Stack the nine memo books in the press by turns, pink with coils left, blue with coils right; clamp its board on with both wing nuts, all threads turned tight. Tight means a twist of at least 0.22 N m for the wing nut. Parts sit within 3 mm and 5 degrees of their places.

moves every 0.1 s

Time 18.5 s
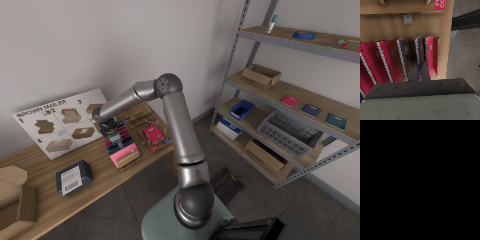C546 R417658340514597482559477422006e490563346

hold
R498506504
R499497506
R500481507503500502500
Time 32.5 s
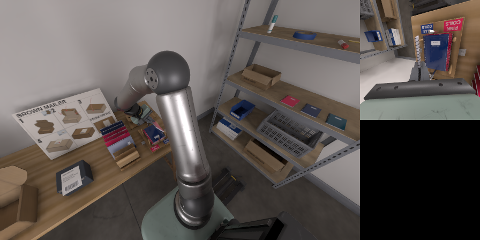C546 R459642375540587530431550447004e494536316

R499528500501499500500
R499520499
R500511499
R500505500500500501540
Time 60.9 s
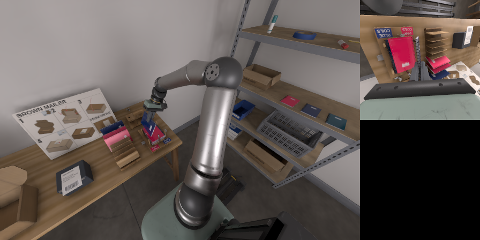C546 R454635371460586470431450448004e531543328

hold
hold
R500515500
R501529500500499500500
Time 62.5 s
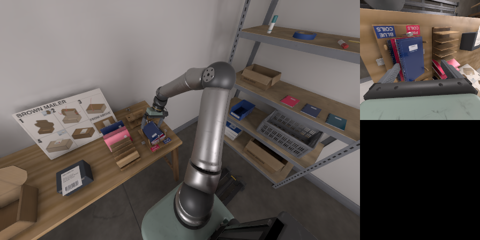C546 R454649371461587469431450447110e530549335

R499508499505500494500
R500516499509500489500
R501520500512500485500
R502520502513500484500
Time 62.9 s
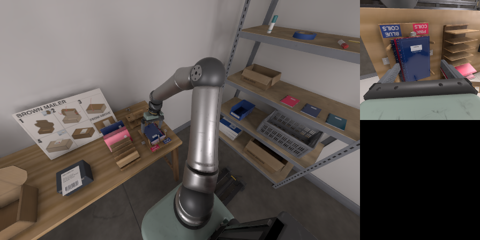C546 R454655371474595480425468442109e521545333

R503516503513500484500e468491490
R505512504512500485500
R504509503509500488500
R503506502507500491500
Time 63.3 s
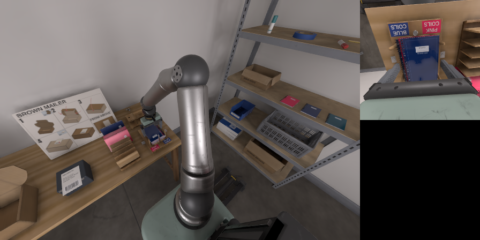C546 R456661373497600498421497439109e508542329

R503503502
R503500502
R504500503
R504500503
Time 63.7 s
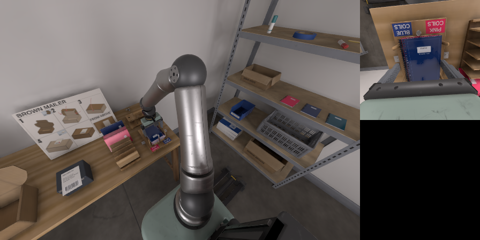C546 R457661374499600500421500439110e506542328

R503500503
R503499502
R503499502
R503499502
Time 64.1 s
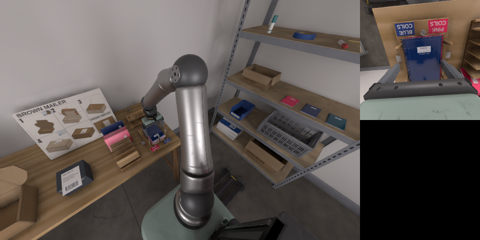C546 R459661375499600500421500439110e507542328

R502500502
hold
hold
hold
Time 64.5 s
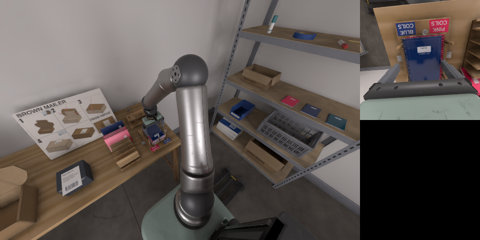C546 R459661375499600500421500439109e508542328

R500497499
R499491499
R498478499500501499500
R495467499500504499460
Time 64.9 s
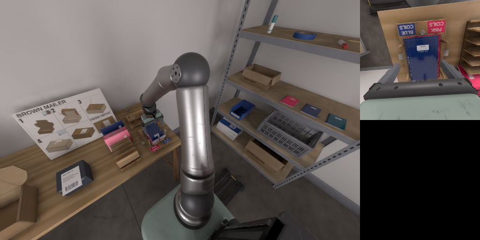C546 R459654375500600500420500440109e508540325

R483465497500513498460
R469470494499524496460
R459482492499530495460
R457494492500533495464
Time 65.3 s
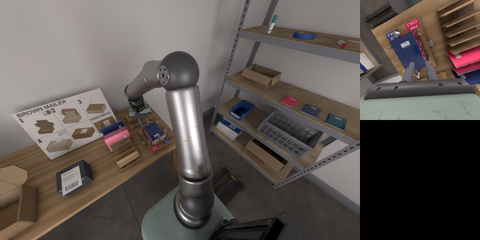C546 R444643372506600498404505474022e500538321

R455499492500534495500e469513510
R455500491499534495500
R456500491499534496500
R455499491500534495500
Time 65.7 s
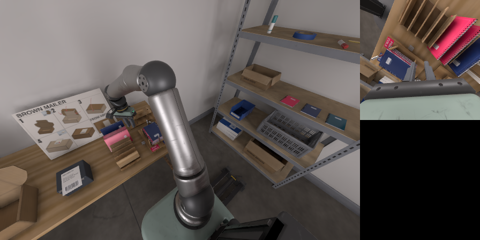C546 R424643368511599493404512525023e486544325

R455499491500534495500
R455500491500534496500
R458500491499532496500
R463502492499528496500
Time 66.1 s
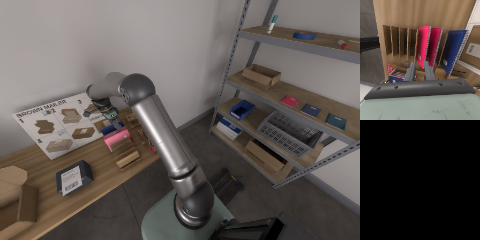C546 R407643365513598486426519564023e470553326

R475508494500519497500
R488512495500511499500
R496509497500505500500
R499503500
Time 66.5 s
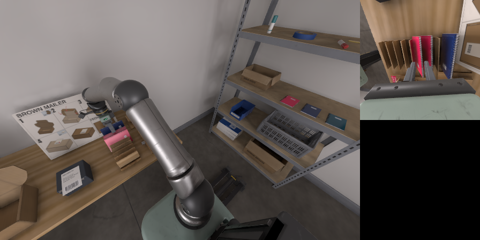C546 R400647362513598483441521578023e464558326

hold
hold
R501512498
R502522497
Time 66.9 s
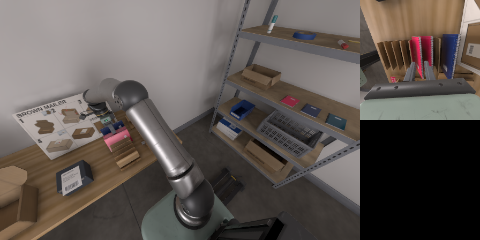C546 R400650362513598483441521578023e463559326

R502523497e500505505
R503518495
R507513492
R509509488
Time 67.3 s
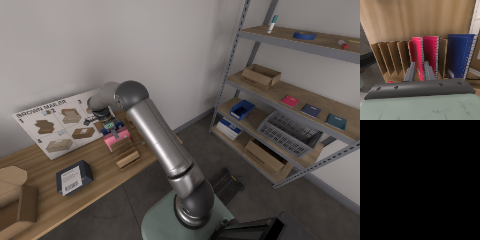C546 R403657359513598484441521578023e464560327

R509507488
R507506490
R504504494
R502502498500500500477
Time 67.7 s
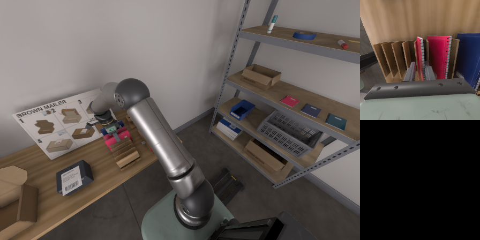C546 R405660356513598484441521578020e465557326

R500501500
hold
hold
R500499501
R500487504
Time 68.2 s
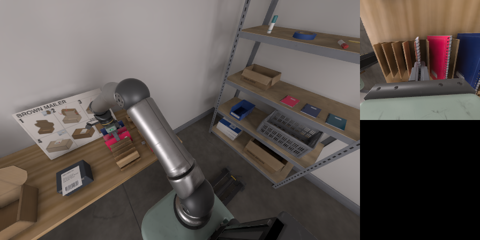C546 R405659356513598483441521578004e465557326

R501472507501500501500
R507459511504500503500
R513452514508500506500
R521450514512499509500
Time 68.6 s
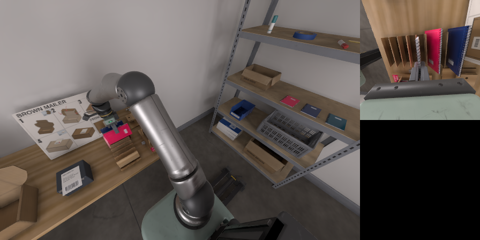C546 R408643360507599490440513579004e472548320

R528454514513495509500
R533471512509484502500
R535489510503474493500e519491495
R533500508500470488500e510499504
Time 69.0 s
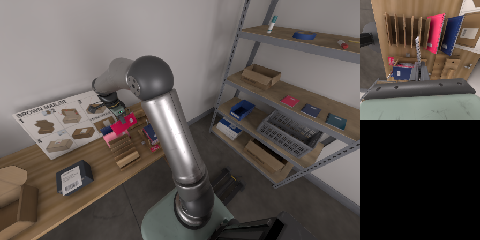C546 R420630365502600504426499568004e486537312

R532503507499470487500
R530504506498470486500
R531504507498470486500
R531504507498469487500
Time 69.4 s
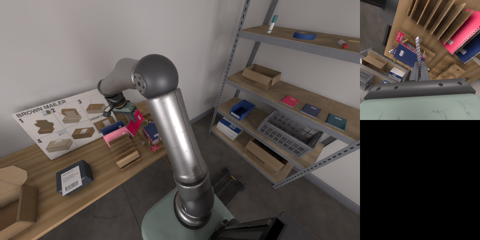C546 R436631369522597508404520522004e488537313

R530503508498469487500
R530503508498470486500
R529503508498470487500
R528503508499471488500
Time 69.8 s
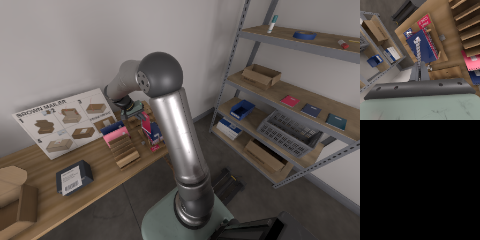C546 R449633372535592519411539476004e491535312

R525503507499474488500
R519502506499479490500
R513501504499486494500
R507500502500493497500
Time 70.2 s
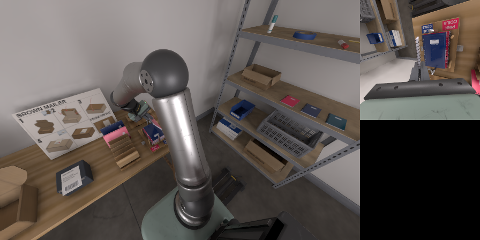C546 R458634375540587530430550449004e493533309

R502500501500498499500
hold
hold
hold
R500500498
